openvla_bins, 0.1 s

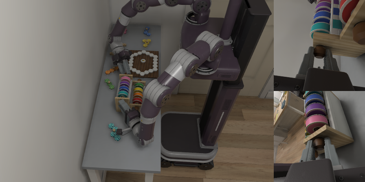R -61 -100 1428, 31 93 -21, -77 38 51, 24. L -77 67 1284, -52 -66 54, -6 66 75, 24. Base. Camera 1106, 0 -66 -75

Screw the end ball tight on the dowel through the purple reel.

128 128 128 129 129 127 51 128 128 128 128 127 129 52 128 128 128
